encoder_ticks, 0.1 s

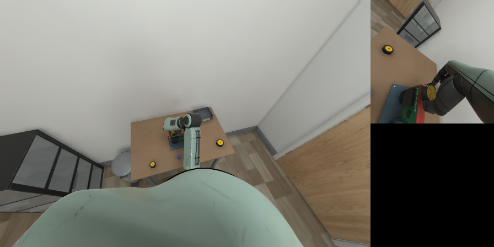R joints -24 8 121 35 -101 -71, 456 296 167, 32 11 -94, -25 97 3, 31, tips 19 22 149, 19 91 150, 8 53 77, -13 50 69. Torso joints 634. Base. Head 26 54. Camera 96 32 854, 53 26 -81, 44 -90 0
1775,2143,3422,2450,904,1238,31,19,22,149,19,91,150,8,53,77,-13,50,69,634,0,0,2048,2343,2663

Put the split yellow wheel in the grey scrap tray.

1781,2170,3435,2458,869,1258,16,21,41,146,22,72,147,8,53,76,-13,51,68,634,0,0,2048,2342,2662
